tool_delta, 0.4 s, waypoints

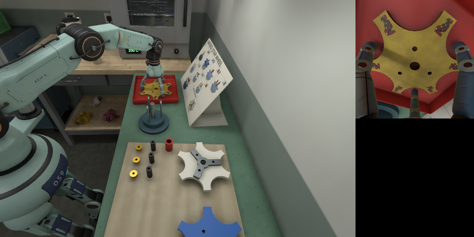R -110 606 885, 0 100 -1, 100 0 5, 142, tips 0 -84 146, 73 42 146, -70 41 147. Base. Camera 631, 2 70 72, 100 -3 0

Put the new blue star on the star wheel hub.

R488503407t500501501i499499501m500500500 B500500500
